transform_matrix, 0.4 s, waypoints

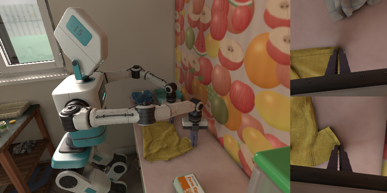R 628 -140 14, 0 0 -100, 98 -20 0, 6. L 559 112 14, 0 0 -100, 99 -13 0, 6. Base. Camera 324 -884 701, 6 90 -43, 99 -10 -8
right matrix: 0.203 0.979 0.004 0.628 0.979 -0.203 0.001 -0.140 0.002 0.003 -1.000 0.014; gripper: 0.006
left matrix: 0.132 0.991 -0.001 0.559 0.991 -0.132 0.002 0.112 0.002 -0.001 -1.000 0.014; gripper: 0.006
base: 0.000 0.000 0.000

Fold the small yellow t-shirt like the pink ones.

right matrix: 0.202 0.979 0.004 0.621 0.979 -0.202 -0.005 -0.139 -0.004 0.005 -1.000 0.009; gripper: 0.000
left matrix: 0.126 0.992 -0.004 0.552 0.992 -0.126 0.000 0.113 -0.001 -0.004 -1.000 0.010; gripper: 0.007
